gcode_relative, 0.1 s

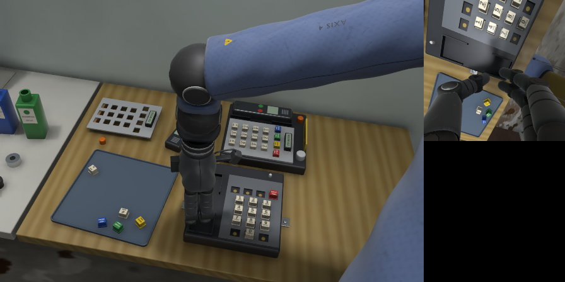R 567 -62 85, 0 -1 -100, -93 -38 0, 17, tips 0 -21 176, 15 19 178, -15 19 178. Base. Camera 63 -184 806, 69 13 -71, 25 -97 6

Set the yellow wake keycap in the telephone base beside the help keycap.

G91 G1 X-6.3 Y23.6 Z-0.8 A0.0 B0.0 C0.0 S17.7
